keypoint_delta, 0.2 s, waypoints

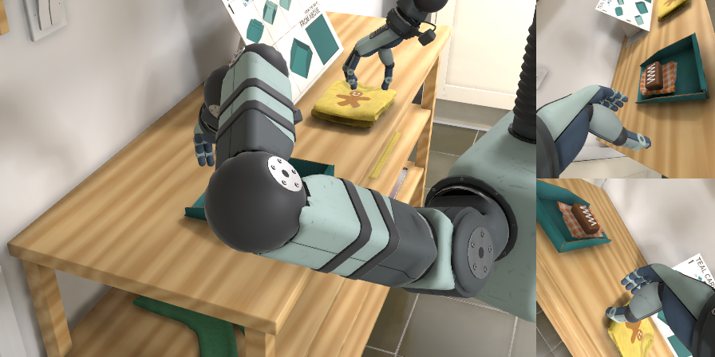R 186 554 1215, 0 100 -1, -99 0 16, 46, tips 13 10 105, 18 69 105, 3 69 105, -10 69 102. L -75 538 874, 0 100 1, 36 1 -93, 70, tips 13 3 104, 18 -81 105, 4 -80 105, -10 -81 102. Base. Camera 1502, -1 53 85, 100 2 0

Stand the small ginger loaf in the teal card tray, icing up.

done
